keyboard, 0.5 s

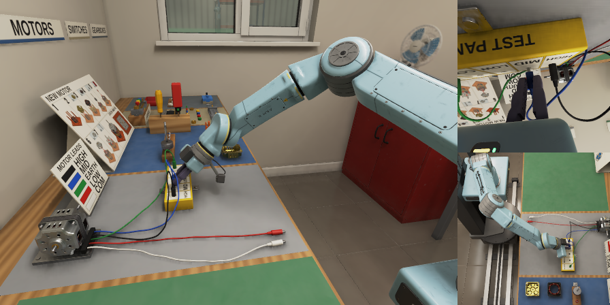R -142 369 578, -69 68 -25, 34 0 -94, 11. Camera 1231, 0 44 90, 100 -1 0

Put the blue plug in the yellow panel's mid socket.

> f10 x10
